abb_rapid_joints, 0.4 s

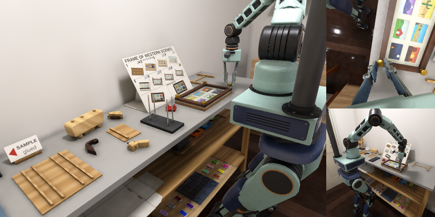R joints 83 52 48 100 -48 51 -129, 364 -380 79, 0 1 -100, 90 44 0, 23. Torso joints 385. Base. Camera -167 747 477, 63 -66 -41, -74 -66 -6
MoveAbsJ [82.8,52.0,47.7,100.4,-48.3,50.9,-129.1], vmax, fine, tool0;
g_MoveTo 23.4;
Set_torso [384.8];
Set_base [0.0,0.0,0.0];

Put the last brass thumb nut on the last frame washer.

MoveAbsJ [82.7,52.1,47.3,100.2,-48.8,50.7,-129.5], vmax, fine, tool0;
g_MoveTo 0.0;
Set_base [0.0,0.1,0.0];
